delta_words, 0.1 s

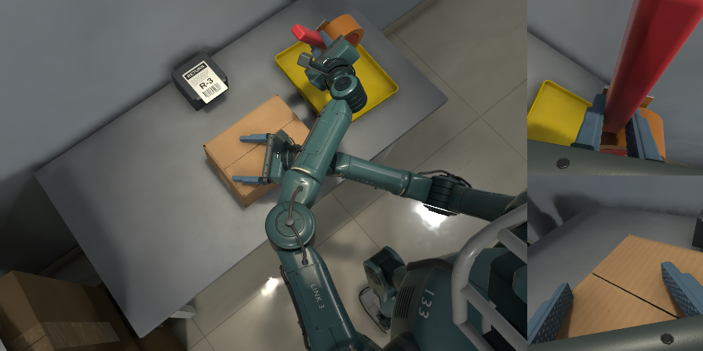R -62 1038 390, -92 37 14, 16 0 99, 96. L 122 870 616, -20 41 89, 67 -61 43, 22. Base. Camera 1906, -1 95 32, 100 1 0

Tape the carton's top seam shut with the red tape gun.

R right 4 down 22 away 1 tipright 3 L right 3 down 12 near 14 tipnear 4 ccw 3 tipleft 3 close 21
